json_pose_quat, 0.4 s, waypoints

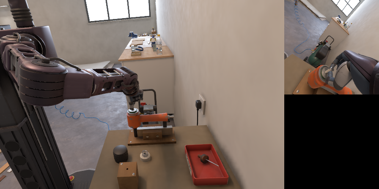R 431 -146 166, 0 5 -100, 30 95 5, 3, tips 14 26 91, 16 45 93, 6 38 52, -9 36 47, -18 35 43. Base. Camera 398 -809 524, 11 90 -41, 98 -15 -9
{"arm": {"position": [0.431, -0.146, 0.166], "rotation": [0.002, -0.151, -0.988, -0.026], "gripper": 0.003, "thumb": [0.014, 0.026, 0.091], "index": [0.016, 0.045, 0.093], "middle": [0.006, 0.038, 0.052], "ring": [-0.009, 0.036, 0.047], "little": [-0.018, 0.035, 0.043]}, "base": [0.000, 0.000, 0.000]}

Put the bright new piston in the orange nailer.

{"arm": {"position": [0.430, -0.149, 0.179], "rotation": [0.003, -0.152, -0.988, -0.008], "gripper": 0.013, "thumb": [0.014, 0.018, 0.091], "index": [0.014, 0.055, 0.092], "middle": [0.006, 0.038, 0.054], "ring": [-0.009, 0.036, 0.049]}}
